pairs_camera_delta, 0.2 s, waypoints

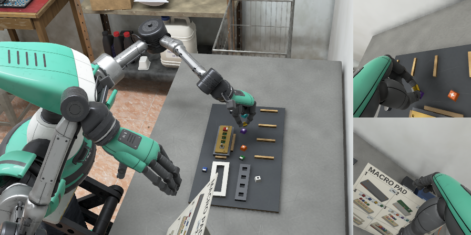R -58 121 933, 10 75 65, 97 9 -25, 96, tips 15 -12 123, 21 106 124, 4 106 125, -13 107 122, -28 104 102. L 220 15 1504, 10 75 65, -92 31 -22, 2, tips 15 -35 125, 16 -60 125, 7 -45 65, -10 -41 59, -22 -41 53. Base. Camera 1077, -10 -76 -65

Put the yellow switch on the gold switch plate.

R: position x=+0 y=+0 z=+0 | L: position x=-13 y=+4 z=-2 rotation rx=+2.3 ry=+17.7 rz=+15.2 grip=-2 thumb thumb_x=+1 thumb_y=-8 thumb_z=-2 index index_x=+1 index_y=+7 index_z=-2 middle middle_x=+0 middle_y=+0 middle_z=+0 ring ring_x=+0 ring_y=+0 ring_z=+0 little little_x=+1 little_y=+0 little_z=+0 | base forward=+0 left=+0 turn_left=+0.0
